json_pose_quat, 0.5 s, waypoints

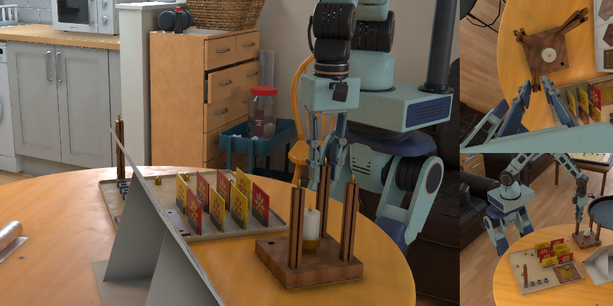R 468 239 174, 0 0 -100, 93 -38 0, 29. Base. Camera 1332 952 535, -63 -72 -29, -76 65 2
{"arm": {"position": [0.468, 0.239, 0.174], "rotation": [0.001, -0.830, -0.558, 0.000], "gripper": 0.029}, "base": [0.000, 0.000, 0.000]}

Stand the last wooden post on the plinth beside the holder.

{"arm": {"position": [0.468, 0.239, 0.199], "rotation": [-0.002, -0.829, -0.559, -0.001], "gripper": 0.032}}
